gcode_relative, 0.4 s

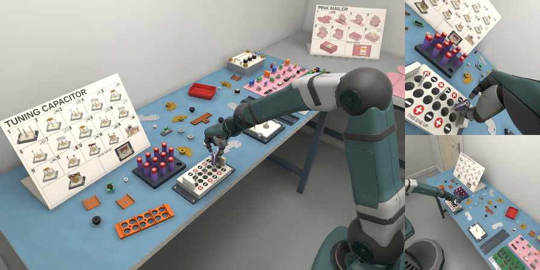R 572 -176 80, -2 -5 -100, 96 -28 0, 14, tips 15 27 125, 15 67 126, 6 44 70. Base. Camera 183 582 797, 40 -69 -60, -85 -52 3

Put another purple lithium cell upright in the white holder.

G91 G1 X37.5 Y33.0 Z27.1 A0.8 B-0.4 C2.8 S13.3
M100 (middle) 0.1 -0.5 2.4
